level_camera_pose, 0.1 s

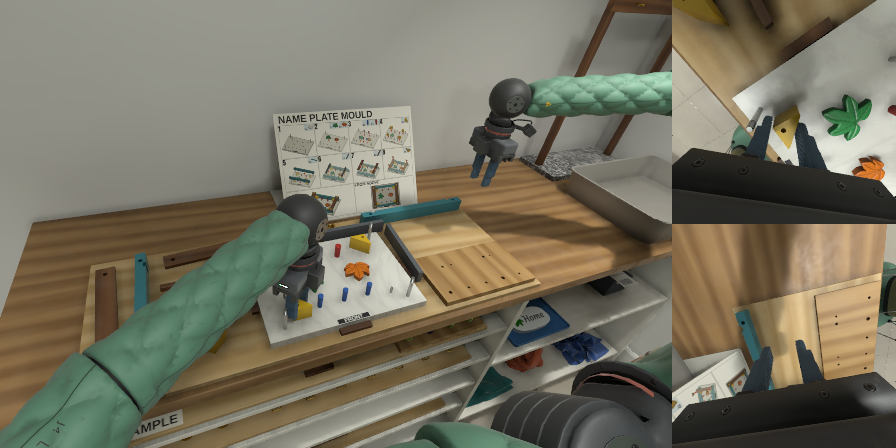R 422 466 858, 0 100 0, 38 0 -92, 33. L -23 583 495, 0 100 0, 39 0 92, 33. Camera 647, 6 60 80, 100 -9 0
R605616464500600500538500408033 L494646374500600500539500592033

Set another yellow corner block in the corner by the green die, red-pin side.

R606616464 L494639374500600500539500592033
